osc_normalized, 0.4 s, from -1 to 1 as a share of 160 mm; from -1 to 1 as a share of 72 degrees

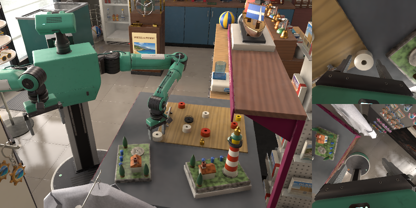R 565 -149 341, 0 1 -100, 19 -98 -1, 110. L 447 370 31, 0 0 -100, 20 -98 0, 75. Base. Camera 1501 -85 954, -78 33 -53, 41 91 -2

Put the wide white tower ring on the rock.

[0.000, 0.000, 0.000, 0.000, 0.000, 0.000, -1.00, -0.002, -0.002, -0.034, -0.001, 0.001, -0.004, -0.37, 0.000, 0.000, 0.000]
